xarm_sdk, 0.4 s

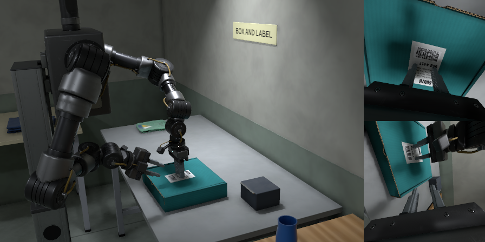R 297 -114 171, 86 14 -50, 49 8 87, 30. L 423 9 79, 5 0 -100, -5 100 -1, 36. Base. Camera -38 -1381 781, 31 90 -30, 94 -34 -4
right.set_servo_cartesian([297.2, -114.4, 171.3, 119.8, 0.0, 99.0])
right.set_gripper_position(232)
left.set_servo_cartesian([422.8, 8.7, 78.6, -179.7, 2.6, -176.9])
left.set_gripper_position(282)
base.move(0.0, 0.0, 0.0)

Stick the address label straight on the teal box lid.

right.set_servo_cartesian([297.2, -114.4, 171.1, 119.8, 0.0, 99.0])
left.set_servo_cartesian([422.2, 8.6, 72.2, -179.7, 2.5, -176.9])
